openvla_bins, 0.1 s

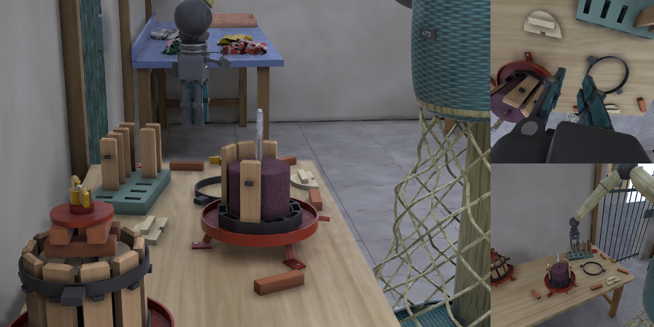R -118 -113 1722, 1 96 29, 20 -28 94, 33. Base. Camera 1363, 0 -96 -29

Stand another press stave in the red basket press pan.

109 126 141 128 125 129 76 128 128 128
